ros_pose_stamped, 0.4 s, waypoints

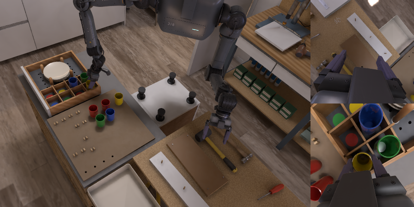R 186 -536 90, 16 -30 -94, -89 -46 -1, 57. L 559 280 355, 50 0 -87, 0 -100 1, 94. Camera 1307 22 1443, -63 -5 -78, -22 97 11
right_pose: {position: {x: 0.1856, y: -0.5365, z: 0.0903}, orientation: {x: 0.840, y: -0.515, z: 0.148, w: 0.085}}
right_gripper: {position: 0.0572}
left_pose: {position: {x: 0.5587, y: 0.2802, z: 0.3551}, orientation: {x: 0.966, y: 0.000, z: 0.259, w: 0.002}}
left_gripper: {position: 0.0940}

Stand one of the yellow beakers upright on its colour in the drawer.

right_pose: {position: {x: 0.1858, y: -0.5364, z: 0.0883}, orientation: {x: 0.838, y: -0.518, z: 0.146, w: 0.090}}
right_gripper: {position: 0.0722}
left_pose: {position: {x: 0.5587, y: 0.2803, z: 0.3552}, orientation: {x: 0.966, y: 0.001, z: 0.259, w: 0.002}}
